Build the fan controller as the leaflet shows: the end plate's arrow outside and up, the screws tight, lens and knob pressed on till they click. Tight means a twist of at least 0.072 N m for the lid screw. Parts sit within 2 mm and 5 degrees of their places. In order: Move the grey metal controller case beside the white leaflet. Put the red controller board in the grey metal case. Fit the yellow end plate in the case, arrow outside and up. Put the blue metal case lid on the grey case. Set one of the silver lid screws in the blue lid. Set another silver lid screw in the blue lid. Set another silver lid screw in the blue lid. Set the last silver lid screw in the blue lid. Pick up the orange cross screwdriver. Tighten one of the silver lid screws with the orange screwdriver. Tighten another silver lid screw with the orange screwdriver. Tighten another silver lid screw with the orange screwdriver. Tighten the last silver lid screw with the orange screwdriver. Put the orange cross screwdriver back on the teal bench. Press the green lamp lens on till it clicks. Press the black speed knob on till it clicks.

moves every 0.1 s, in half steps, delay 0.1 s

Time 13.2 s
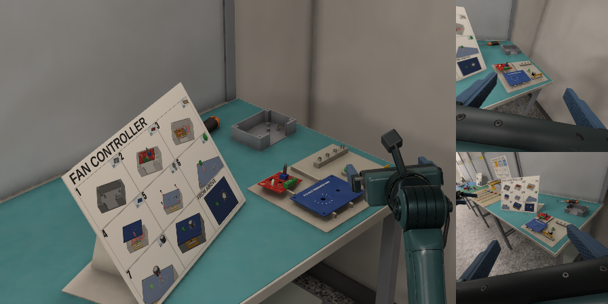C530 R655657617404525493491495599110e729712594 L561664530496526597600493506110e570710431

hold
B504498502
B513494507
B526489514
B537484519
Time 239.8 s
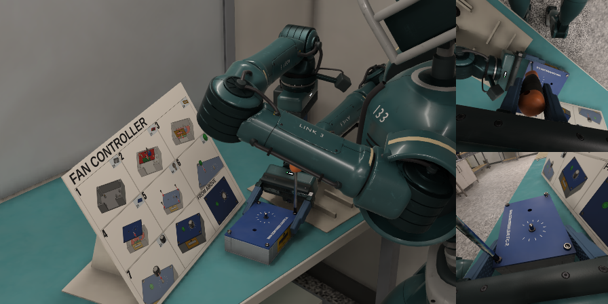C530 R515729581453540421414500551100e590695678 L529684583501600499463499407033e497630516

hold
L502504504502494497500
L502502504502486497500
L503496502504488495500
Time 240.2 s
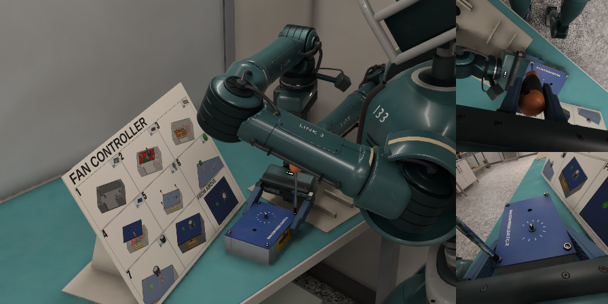C530 R515729581453540421414500551100e590695678 L529684583501600499466499406033e497630516

L503490502505488497500
L503484502504456498500
L500482503501414498500e513466487
L499484502500396500500e519456489
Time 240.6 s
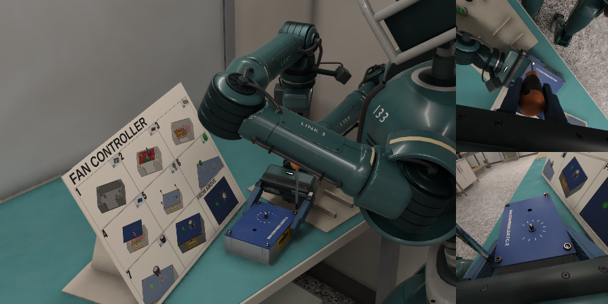C530 R515729581453541421414500551100e590695678 L529682584502600501493501400033e498628515

L496484499500394503500e520456488
L485488493499394502500e519462482
L472494488500394500500e517466472
L461498482500394503500
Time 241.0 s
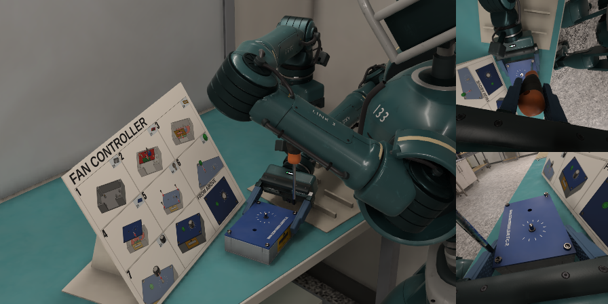C530 R515729581453540421414500551100e590695678 L527679583501600502568501427033e502619512

L456498478499394502500
L456500478499394502500
L455500479499394502500
L455500479500394503500e522470479
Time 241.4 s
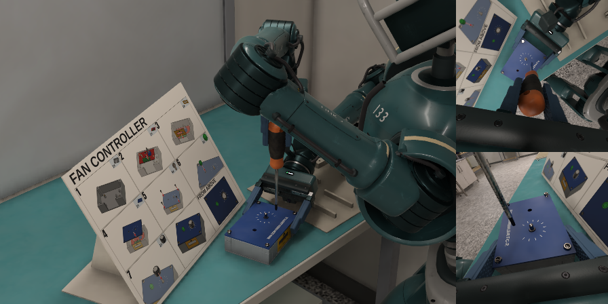C530 R515729581453541421414500551100e590695678 L517679578499600502600501500033e505613505

L455500477500394503500e525468482
L455498477499394502500e524474486
L456498478499394502500e523478490
L456500478499394502500e522478495
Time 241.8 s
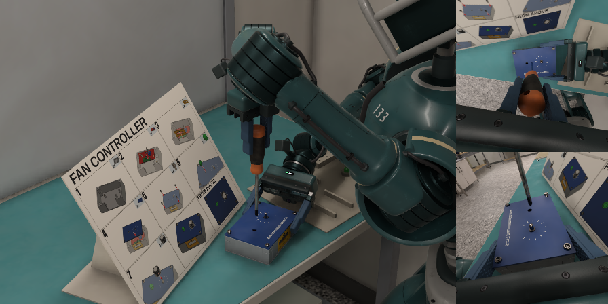C530 R515729581453540421414500551100e590695678 L507679573498600501568501574033e510607501

L455500477499394502500e521478496
L457500476499394502500e520478501
L459500478499394502500e522480505
L474504484499396502500e520484511
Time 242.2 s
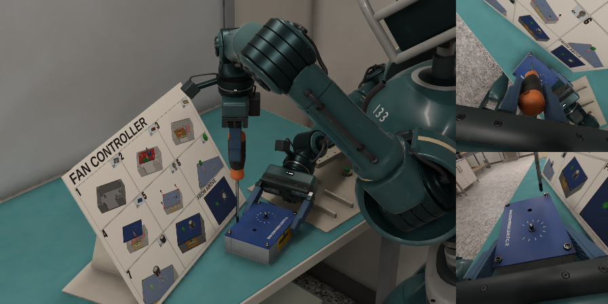C530 R515729581453541421414500551100e590695678 L497679568498600499492501600033e514602500

L488508493498394503500e511492512
L497512498498394503500e499500507
L501512498499402502500e504498508
L501508498500440500500
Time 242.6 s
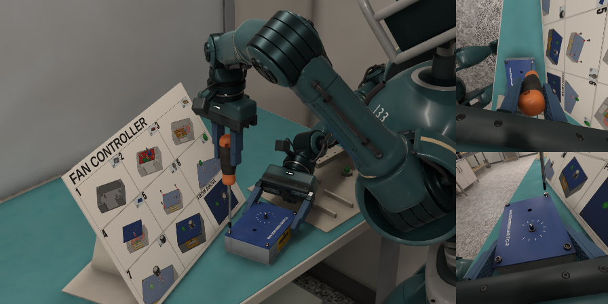C530 R515729581453541421414500551100e590695678 L495681567499600497422501563033e517600502

L500502500500480500500
hold
L500498500500500500500
hold
L500500497502500501500
Le492506488
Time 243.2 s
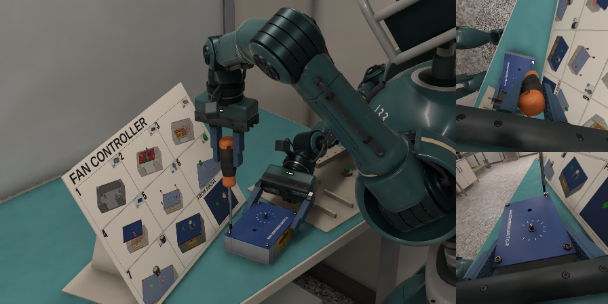C530 R515729581453540421414500551100e590695678 L495682567500600497412501548033e518599503

L497500498502500501500
L496502499e486510492
L498504499e488510496
L500508500
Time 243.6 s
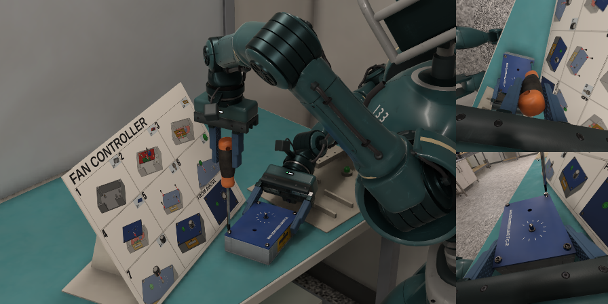C530 R515729581453540421414500551100e590695678 L494682566499600498412500548033e516601501

L500508500
L498508499500508500500
L498508499500548500500
L499508502500592500500
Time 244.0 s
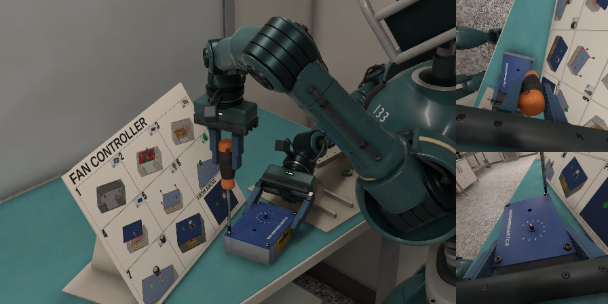C530 R515729581453541421414500551100e590695678 L494683566499600499413500550033e514602500

L499508502500610500500
L499508502501614498500
L499506502501614498500
L499506502501614498500e475532483
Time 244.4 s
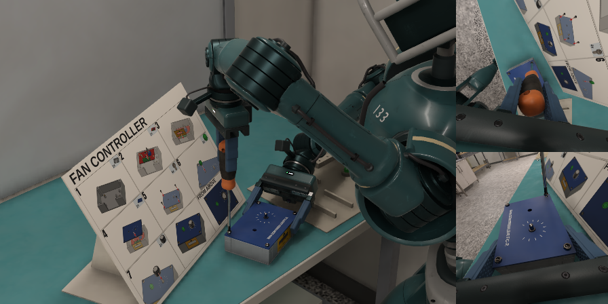C530 R515729581453540421414500551100e590695678 L494683566498600499473500596033e508608497

L499506502501614498500
L502506501502614497500
L502506501502616497500e478534485
L502506501502616497500
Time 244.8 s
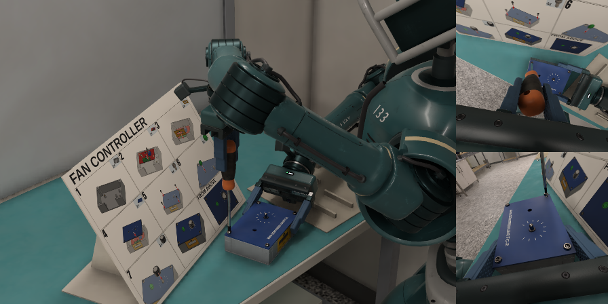C530 R515729581453540421414500551100e590695678 L494683567498600500556501583033e503616494

L502506501502614497500
L502506501502614497500e482532491
L502506501502616497500
L503506500502616497500
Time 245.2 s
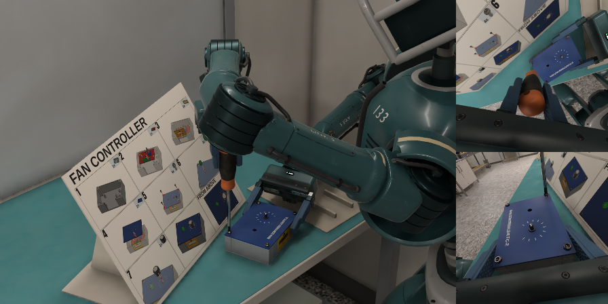C530 R515729581453541421414500551100e590695678 L494683567499600501599501510033e499622492

L503506500502614497500e487530494
L503506500502614497500
L502506501501616496500
L500506500501616496500e492518501
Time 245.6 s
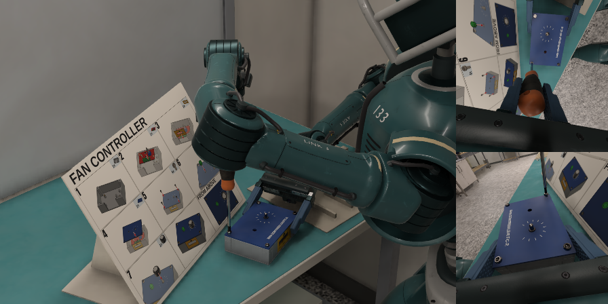C530 R515729581453541421414500551100e590695678 L495683566500600501572501430033e496628491

L501506498502614497500
L501506498502614497500e493518502
L500506500500614497500
L500506500500616497500
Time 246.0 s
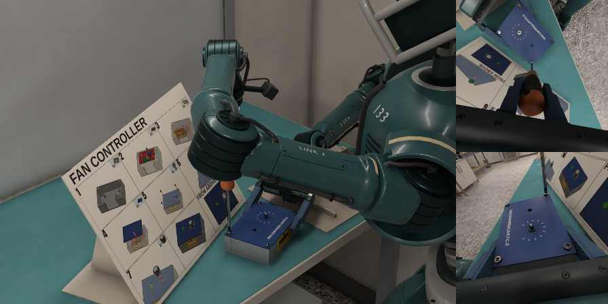C530 R515729581453541421414500551100e590695678 L494684566501600500492500400033e494632492

L500506500501616498500e492522504
L500504500501606498500
L500504500501566498500
L500504500501524498500
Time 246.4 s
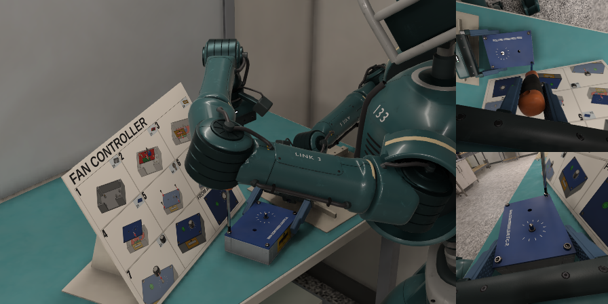C530 R515729581453541421414500551100e590695678 L494684566501600498420500440033e493636493

hold
hold
L502498501500500500500
L502494501500492500500
L502492501500452500500
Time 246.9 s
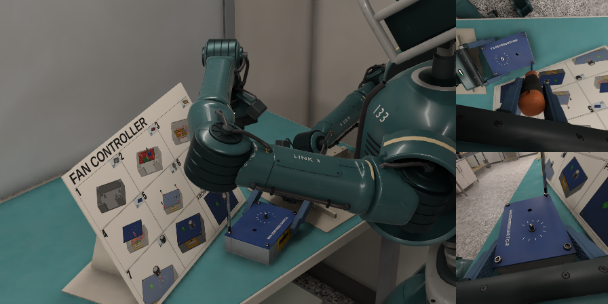C530 R515729581453541421414500551100e590695678 L494683566501600498414500448033e493637493

L502496501499406502500e507480495
L500500500499388502500
L500500500500386500500e509476495
L500500500500384500500
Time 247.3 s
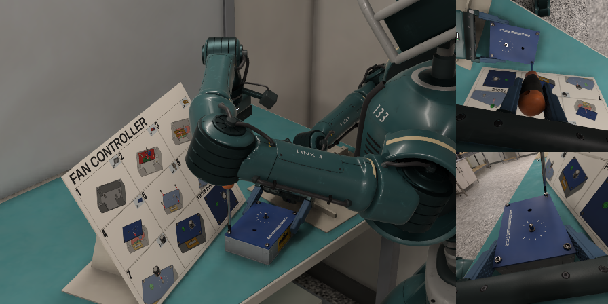C530 R515729581453540421414500551100e590695678 L495683566502600499458500409033e494634492

L502498501499384502500
L502498501499384502500e511472499
L500500500499384502500
L499500502500384503500
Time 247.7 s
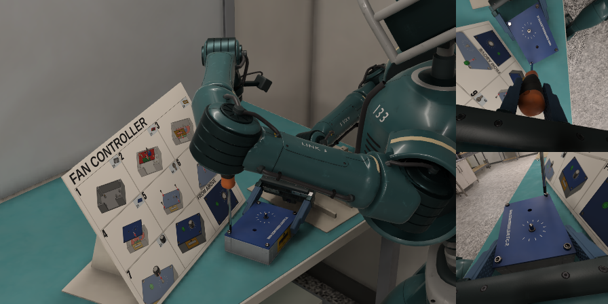C530 R515729581453540421414500551100e590695678 L495683566502600501544500410033e496628492

L499500502500384503500e514472501
L499498502499384502500
L500498500499382502500
L498500499499384502500e519466505
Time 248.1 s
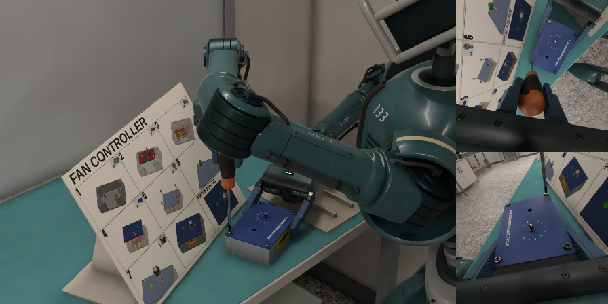C530 R515729581453540421414500551100e590695678 L494683567500600502598500478033e499622492

L498500499499384502500
L498500499500384503500
L498500499500384503500e523466510
L498498499499384502500
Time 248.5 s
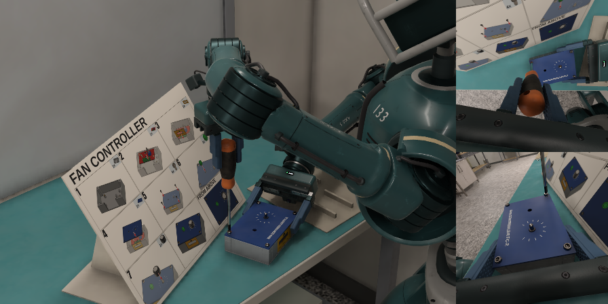C530 R515729581453540421414500551100e590695678 L494683567498600502578500563033e503615493

L498498499499384502500
L498500499499384502500e530466517
L500500497499384502500
L501498498499384502500
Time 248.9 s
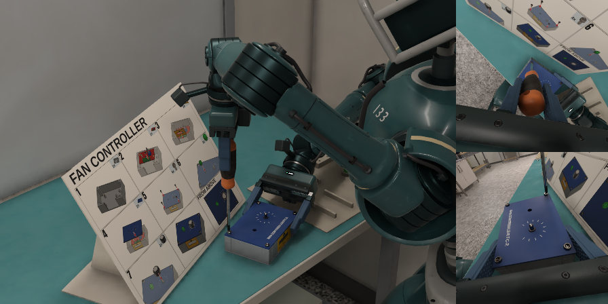C530 R515729581453540421414500551100e590695678 L494683566498600500500500600033e509608496

L501500498500392503500
L498506499499434502500
L500510500500486500500
L500508500500546500500
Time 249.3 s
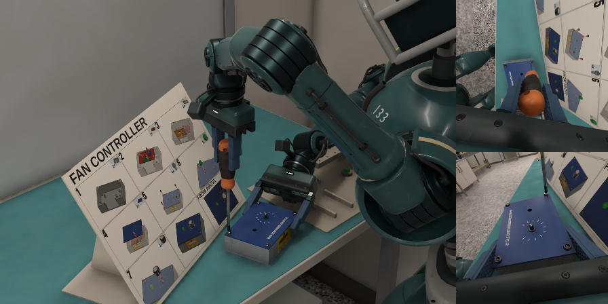C530 R515729581453540421414500551100e590695678 L494683566499600499433500574033e514602500

L500506500500596500500e475522483
L497506500501616498500
L499506502501618498500
L499506502501618498500
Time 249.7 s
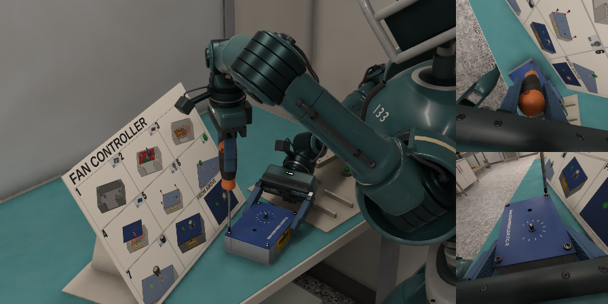C530 R515729581453540421414500551100e590695678 L494683566498600499484500599033e510607497

L500506500501620498500e474534482
L502506501502620497500
L502506501502618497500
L502506501502618497500e479534488
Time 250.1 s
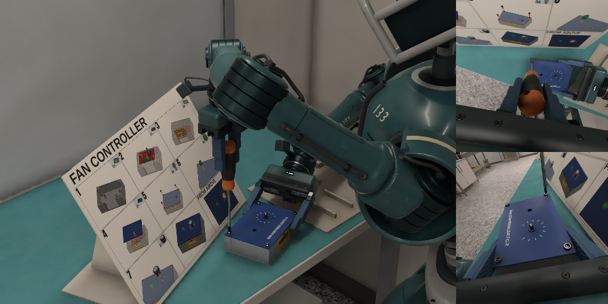C530 R515729581453540421414500551100e590695678 L494683567498600501567501574033e504614494

L502506501502618497500
L502506501502620497500
L503506500502618497500
L503506500502618497500e485532493
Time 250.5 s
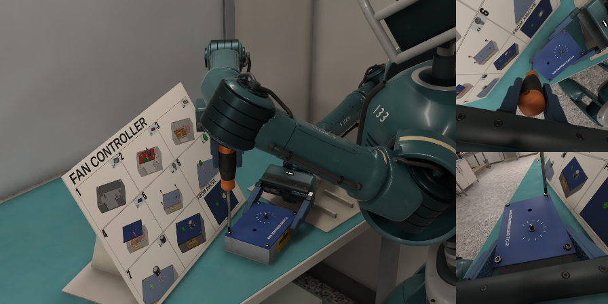C530 R515729581453540421414500551100e590695678 L494684567499600501600501494033e499621492

L501506498502618497500
L501506498501620496500
L500506500501618496500e486530499
L501506498501620496500
